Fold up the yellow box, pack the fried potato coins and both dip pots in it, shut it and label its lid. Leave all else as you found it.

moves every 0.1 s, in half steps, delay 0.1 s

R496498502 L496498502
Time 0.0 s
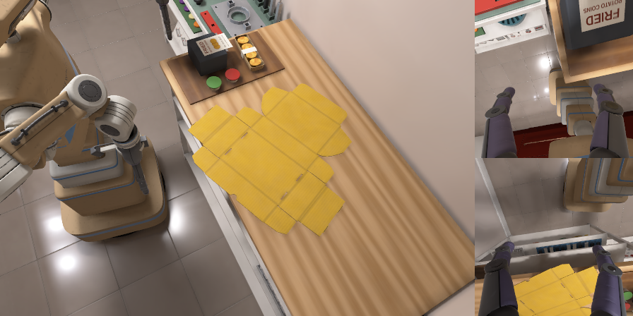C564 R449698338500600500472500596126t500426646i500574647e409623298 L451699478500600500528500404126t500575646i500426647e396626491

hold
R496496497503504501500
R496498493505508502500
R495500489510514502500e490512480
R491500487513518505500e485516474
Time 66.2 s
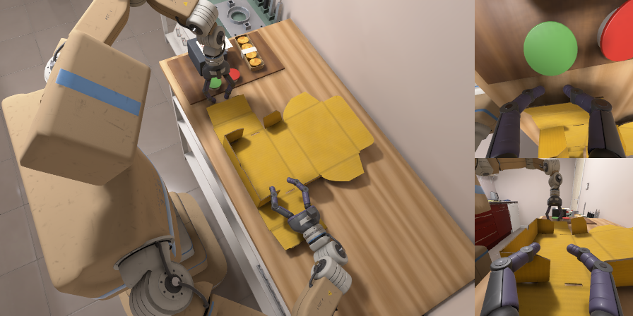C564 R549717333452507587587501549043t500469646i500529646e541686232 L501729421513596476594496535030t500524646i500477647e441639442

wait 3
L500498500
hold
hold
Rt500503499i500501500 L498494501
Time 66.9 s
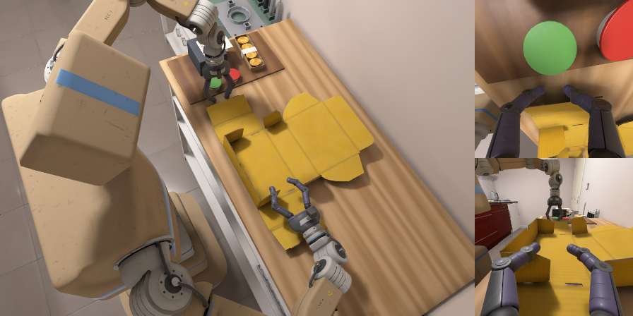C564 R549717333452507587587501549043t500470646i500529646e541686232 L501729421513596477593496536030t500524646i500477647e441639442

R499506503503504492500t500490500i500513500 L498470501
R502496504504504489500t500474499i500525500 L500442500501498502500
R504486503505504487500t500458497i500535500 L502424495
R503480501505502487500t500454494i500531499 L506424486t500505500i500494500
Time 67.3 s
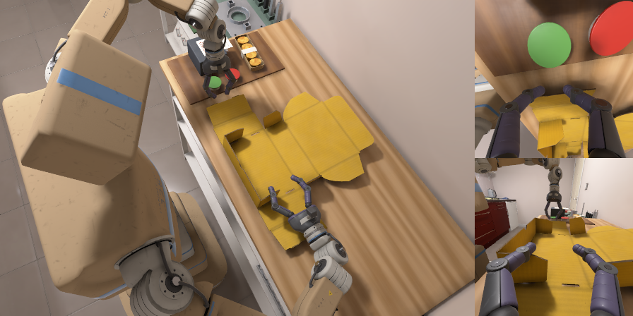C564 R550716334453508588588498547071t500457646i500545647e541686232 L501722422513596477593496536030t500524646i500477647e440636442

R501478497505502487500t500466493i500523499 L514428473t500517500i500483500
R504480498505504488500i500510499 L523436460501498502500t500527500i500473500
R508484503504504489500t500495498i500502500 L530452447
R512490507501502493500t500502501 L534466437501498502500
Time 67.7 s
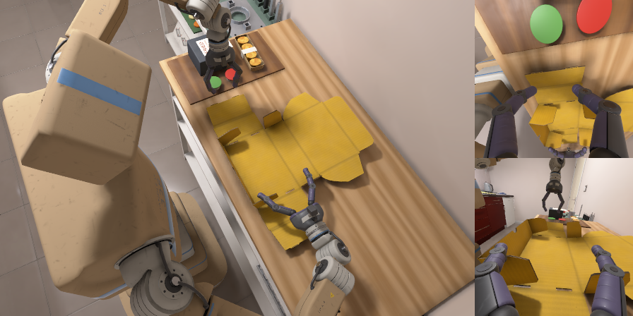C564 R551712334455509589589491546126t500416640i500572646e541684230 L505708416512597478593497537068t500544647i500459647e441629438

R515492508499500494500t500506503 L536478431
R512494507498500496500t500508504 L536484431500498500500
R512492507498500496500t500509504 L535488430500498500500
R512492507496500497500t500508504 L535490430
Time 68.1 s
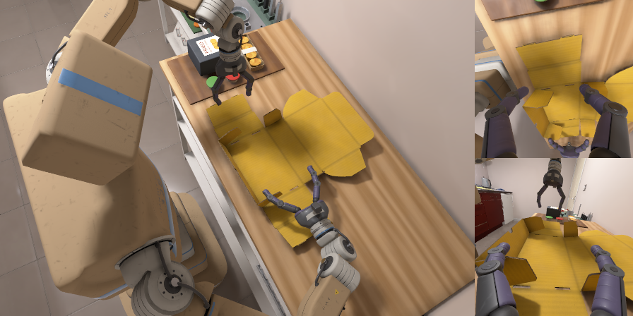C564 R554711335456511589588489545126t500421643i500571647e542682232 L513704402512597478592497538085t500551646i500450647e450626431

R513492509496500495500t500507503 L536492427500498500500
R513494509t500505503 L535496430501498502500
R513492509498502496500t500504502 L533498431e546500444
R513494509498502496500 L531502431500498500500e543500443
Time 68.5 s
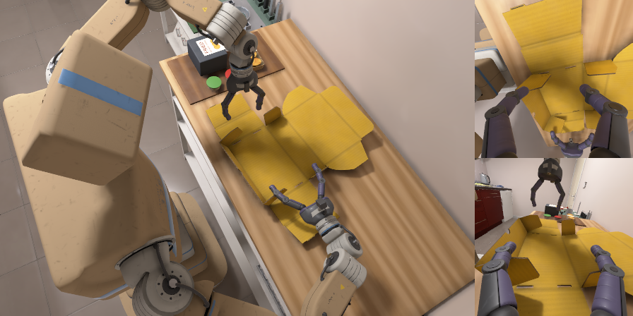C564 R558710337456514589588488546125t500429647i500571647e544680235 L521703387510597479592498539085t500551646i500450647e459625421

R511494508496502495500 L530504434
R511494508 L529510437500498500500
R511496508495500498500 L526520440
R513500509496500500500 L524528448502498499500
